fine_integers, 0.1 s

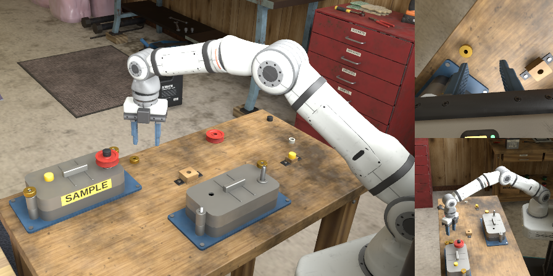R 642 385 84, 0 -1 -100, -44 -90 1, 49. Base. Camera -397 703 746, 77 -37 -51, -40 -91 6
64185,38526,8400,30531,-7132,-55,4913,0,0,0

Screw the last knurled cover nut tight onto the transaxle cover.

66366,41077,5964,30588,-7135,6,4913,-4,1,-1
